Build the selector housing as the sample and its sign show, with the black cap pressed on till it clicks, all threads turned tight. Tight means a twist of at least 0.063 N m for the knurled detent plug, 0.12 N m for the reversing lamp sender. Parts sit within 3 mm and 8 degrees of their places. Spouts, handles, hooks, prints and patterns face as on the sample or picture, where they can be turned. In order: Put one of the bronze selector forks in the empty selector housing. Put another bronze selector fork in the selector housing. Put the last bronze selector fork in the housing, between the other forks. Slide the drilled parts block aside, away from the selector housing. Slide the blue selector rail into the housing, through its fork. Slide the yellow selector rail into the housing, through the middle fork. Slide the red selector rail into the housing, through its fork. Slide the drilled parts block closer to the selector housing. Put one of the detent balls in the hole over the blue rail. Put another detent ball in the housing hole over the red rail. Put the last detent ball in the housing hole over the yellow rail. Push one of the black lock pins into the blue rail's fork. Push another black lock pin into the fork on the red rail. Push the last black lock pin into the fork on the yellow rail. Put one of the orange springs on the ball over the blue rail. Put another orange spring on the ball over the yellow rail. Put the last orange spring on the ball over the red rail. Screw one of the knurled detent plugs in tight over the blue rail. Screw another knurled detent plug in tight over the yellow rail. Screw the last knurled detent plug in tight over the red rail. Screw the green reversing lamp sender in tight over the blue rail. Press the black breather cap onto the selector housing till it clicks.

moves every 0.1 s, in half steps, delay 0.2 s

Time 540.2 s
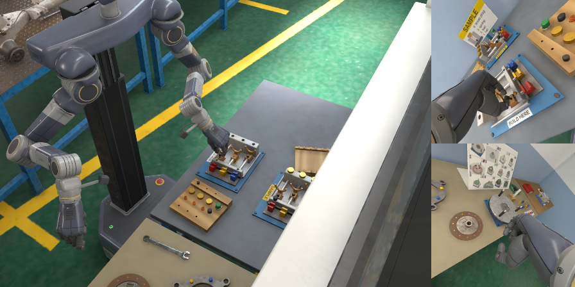C545 R400781431500600500508500400011t518529606i518565608m506543574r490540566l479539559e341759504 L504819556509599512416500555006t514467624i516438625m507456563r490458556l478458551e483780642

L500490504486500509500m500500507r500500504l501501505
Lr500501503l500500504
L499498503498500501500t501501500m500500505r500500502l500500503
Lr500500502l500500502
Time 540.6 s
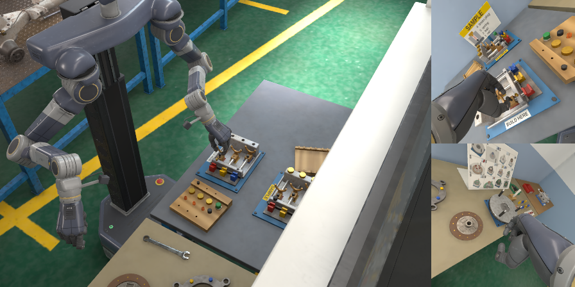C545 R400781431500600500508500400011t518529606i518565608m506543574r490540566l479539559e341759504 L504817556500600501416500555009t514470624i515436625m507457570r490460562l479460556e483777648

Lt500496500i500504500m499500502r500499504l501501502
Lt500497500
Lt500497500i501504500
Lt500497500i500504500
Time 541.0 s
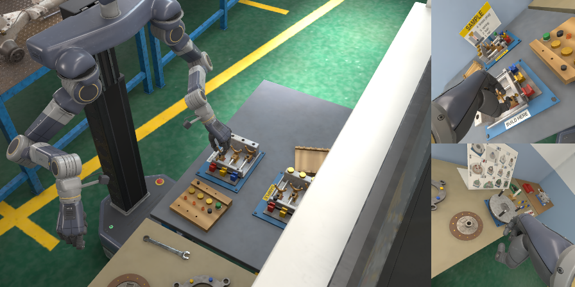C545 R400781431500600500508500400011t518529606i518565608m506543574r490540566l479539559e341759504 L503817556500600500416500555006t515468624i515438625m506457574r491460565l479461559e484777649

Li500504500
Lt500497500i500504500
Lt500497500i501504500
Li501504500
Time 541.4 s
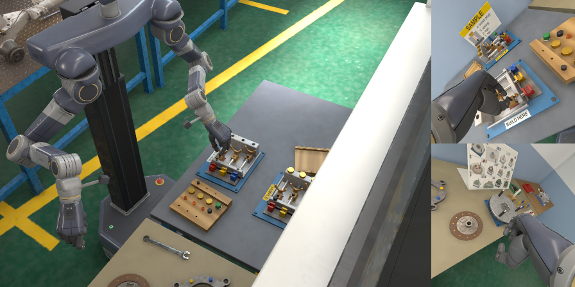C545 R400781431500600500508500400011t518529606i518565608m506543574r490540566l479539559e341759504 L503817556500600500416500555000t515465624i516443625m506457574r491460566l479461559e484777649

Lt500497500i501505500
Lt500497501i500504500
Lt500497501
Lt500496500
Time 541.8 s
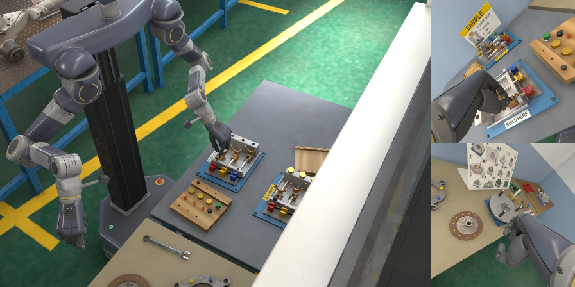C545 R400781431500600500508500400011t518529606i518565608m506543574r490540566l479539559e341759504 L503817556500600500416500555000t515462624i517447626m506457574r491460566l479461559e484777649

Lt500496499i501505499r499500499
Lt501491497i502510497m501500498r499500498l500500499
Lt500495498i501506498m501500497r500500497l500500497
Lm500500497r500500497
Lm500500497r500500497l500500498
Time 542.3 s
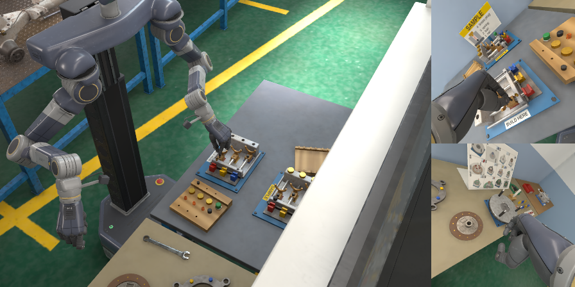C545 R400781431500600500508500400011t518529606i518565608m506543574r490540566l479539559e341759504 L503817556500600500416500555000t515460625i517449626m506457573r490460565l479461559e483777649

L501502502m500500497r500499498l500499498
L501506502r500499498
L499508503t501496498i501504498
L499510503
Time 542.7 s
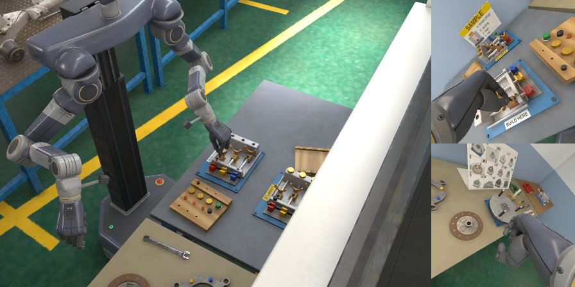C545 R400781431500600500508500400011t518529606i518565608m506543574r490540566l479539559e341759504 L504817556500600500416500555000t515460624i517449625m506456569r490459562l478460555e484777649

L501512502i501505498
L499514503t500495499i501506498
L500516504t500492498i501509497
L500520504t501490497i502511496
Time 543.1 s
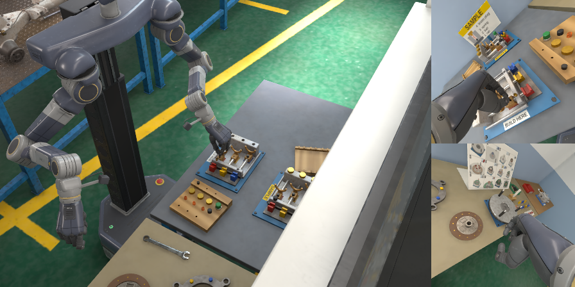C545 R400781431500600500508500400011t518529606i518565608m506543574r490540566l479539559e341759504 L504818556501600500416501555000t515460624i517449625m506456568r490459561l478460555e484777649

L500526506t501489497i502512496m500500499r500499499
L500528506t501488496i502513495m500499498r500499498l500500499
L501530508t501487496i502514495
L501530508t501486495i502514494m500499498r500500498l500499498
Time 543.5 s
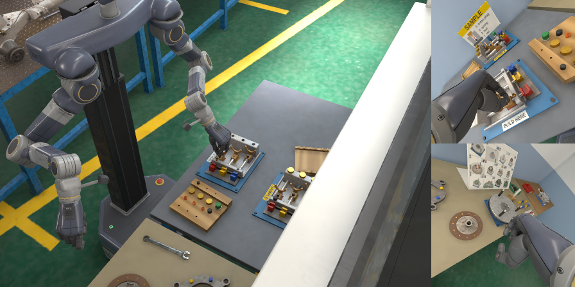C545 R400781431500600500508500400011t518529606i518565608m506543574r490540566l479539559e341759504 L503820555501600499417501555000t515460624i518450625m506456567r490458560l478460555e484777649

L502530506t501485494i501515493m500500498
L506524504t500486496i496510496
L504514505500500500500t502484495i498509496
L506516511t505482494i502511495
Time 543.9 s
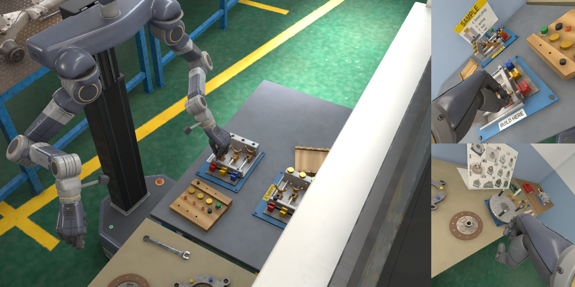C545 R400781431500600500508500400011t518529606i518565608m506543574r490540566l479539559e341759504 L503824555500600499417500555000t512462625i517454624m506456565r490458558l478459553e484777649

Lt505481494i502513494r500499499
Lt505480493i502514493m500500499
Lt504479493i501515493l500500499
Lr499499499
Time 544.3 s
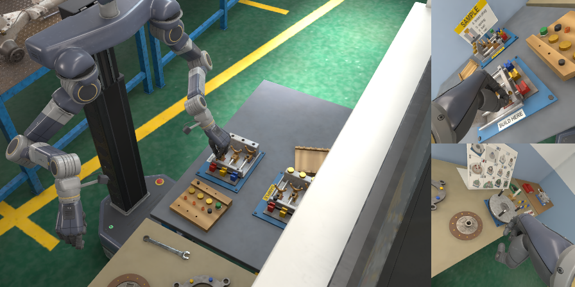C545 R400781431500600500508500400011t518529606i518565608m506543574r490540566l479539559e341759504 L503824555500600499417501555000t513461625i519454624m506456565r490458558l478459553e484776650

L507514506m500499499
L507506506t505479492i502516492
L507498506r500500499l501499499
L506488504m500500499
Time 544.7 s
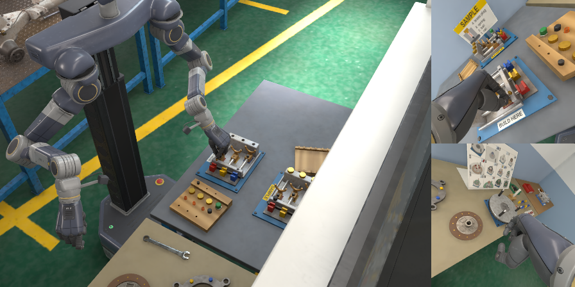C545 R400781431500600500508500400011t518529606i518565608m506543574r490540566l479539559e341759504 L503824555500600499417500555000t512461625i518454624m506455564r490457557l478459552e484776650

L505476502
L504466505
L504466505
L502472506t503495499i499499500m500501502r500501502l500501502
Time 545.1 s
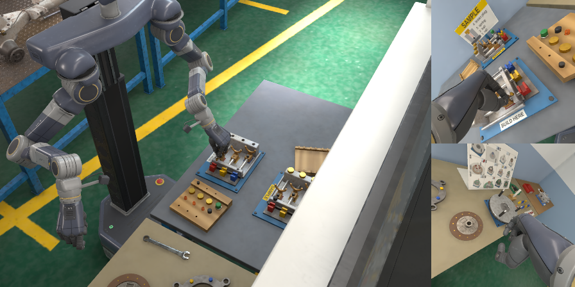C545 R400781431500600500508500400011t518529606i518565608m506543574r490540566l479539559e341759504 L503821555500600500417500555000t512460625i518453624m506455563r490457556l478458551e484777649

L500480504t504494499i500501500m500501505r500502504l501502504
L500488504t505481493i503515493m500501505
Lt504480492i503518492m500500501r500500501l501500500
L501498502t504481493i503517493m500499498r500499498l500499498
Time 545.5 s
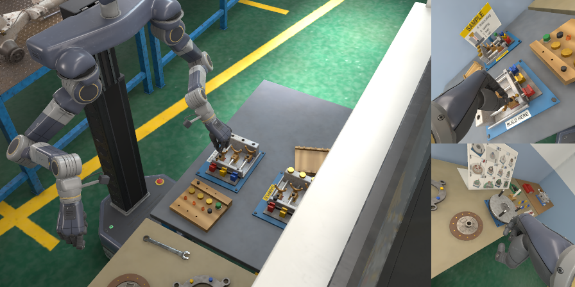C545 R400781431500600500508500400011t518529606i518565608m506543574r490540566l479539559e342759504 L504815556500600500417500555000t513459625i517449625m507456566r490459559l479460554e484777649

L501498502m500500497
Lt505488496i501511496m500500497r500499497l500500498
Lt503500500i499498500m500500499r500499499l500500499
Lt503501500m500500504r500501503l501501503
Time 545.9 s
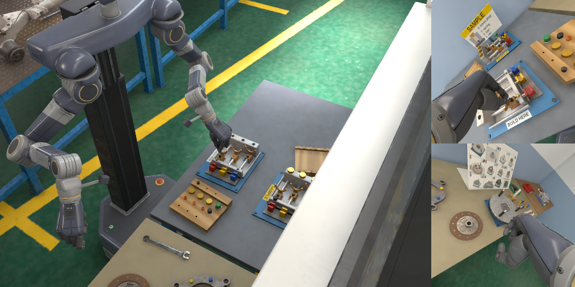C545 R400781431500600500508500400011t518529606i518565608m506543574r490540566l479539559e341759504 L504815556500600500417500555000t511458624i518451625m507456564r490458557l478459552e484777649

Li500498501m500501507r500502506l501501505
Lm500501507r500502506l501501505
Lt502496499i501500500m500500505r500501504l500501504
Lt502492497i501506498m500500501r500500501l500500501
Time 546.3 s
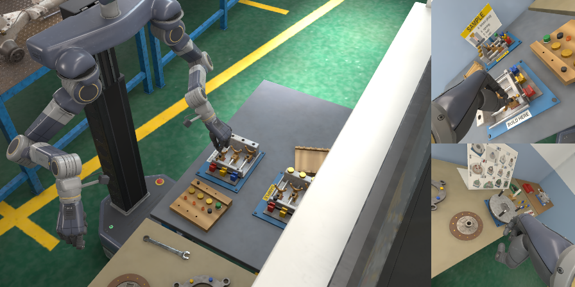C545 R400781431500600500508500400011t518529606i518565608m506543574r490540566l479539559e341759504 L504815556500600500417500555000t513461625i517449626m507456569r490459561l479460555e484777649

L501508504t503484494i503514494m500500498r500499498l500500499
L501516504t502489496i501510496m500500497r500500497l501499497
L501520504t501497499i498503499m500500497r500500497
L501518504i496500500m500500497r500500497l500499498
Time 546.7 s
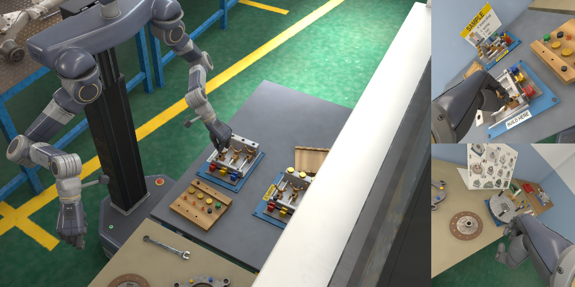C545 R400781431500600500508500400011t518529606i518565608m506543574r490540566l479539559e341759504 L504816556500600500417500555000t513457623i522451625m507457570r490459562l479460557e484777649

L501512504r500499498
Lr500499500
hold
Lm500500501
